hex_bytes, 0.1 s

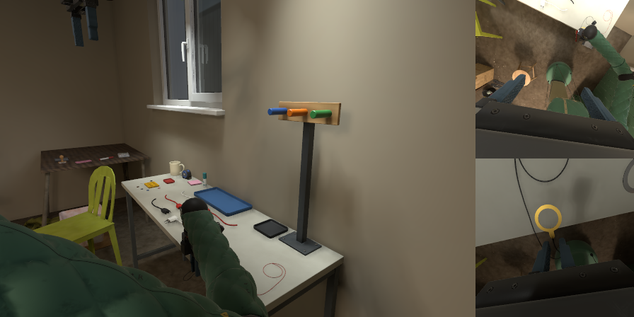R -135 557 746, 0 100 0, 59 0 -80, 18. L -412 -154 753, 0 100 0, 72 0 -70, 110. Camera 570, 0 23 97, 100 0 0

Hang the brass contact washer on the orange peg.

82E7FF819800800800D59800800800800800800000
